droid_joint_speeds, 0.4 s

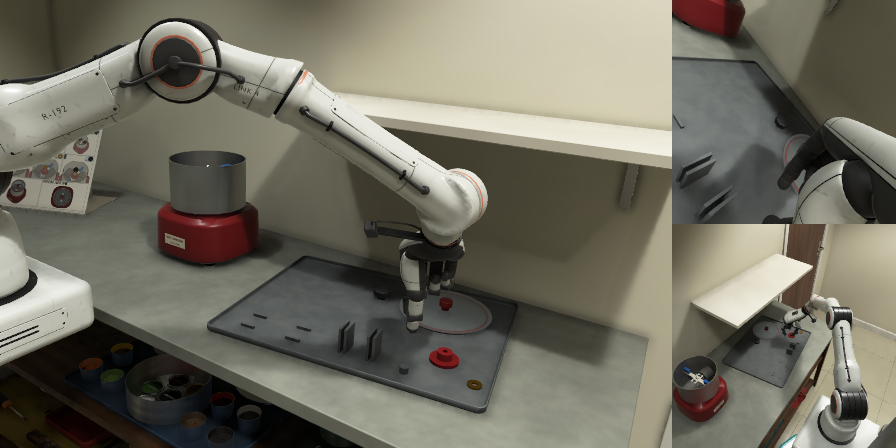R joints 55 57 64 22 75 -128, 567 -479 883, 1 0 -100, 86 51 1, 20, tips 21 37 177, 22 96 178, 8 61 105, -14 57 93, -31 55 85. Torso joints 569. Base. Camera -279 -826 1355, 81 49 -32, 54 -84 5

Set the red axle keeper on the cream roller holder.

[0.09, 0.58, -0.98, -0.25, 0.34, 0.31, 0.85, 0.000, 0.000, 0.000, 0.000, 0.000, 0.000, 0.000, 0.000, 0.000, 0.000, 0.000, 0.000, 0.000, 0.000, 0.000, 0.000, 0.000, 0.000, 0.000]
